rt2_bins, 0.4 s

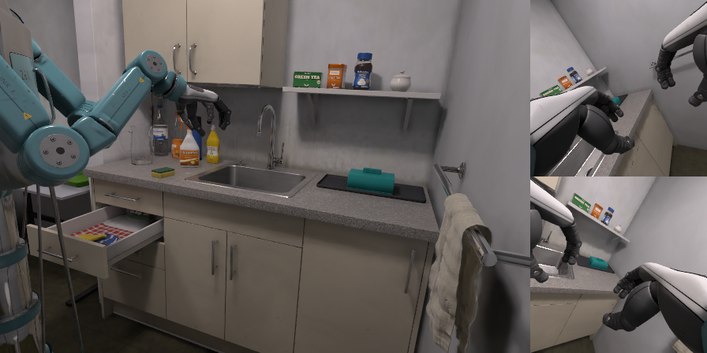R 524 -77 611, 35 25 -90, 93 0 37, 42, tips 15 19 124, 21 76 125, 4 75 125. L 523 49 612, 37 -24 -90, -93 -1 -38, 42, tips 15 -19 124, 21 -75 125, 4 -75 125. Base. Camera 288 -936 706, 41 88 -25, 91 -41 5

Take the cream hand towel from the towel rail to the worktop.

0 128 128 128 128 128 128 144 128 128 128 128 128 128 128 128 128 128 128 128 128 128 128 144 128 128 128 128 128 128 128 128 128 133 119 121
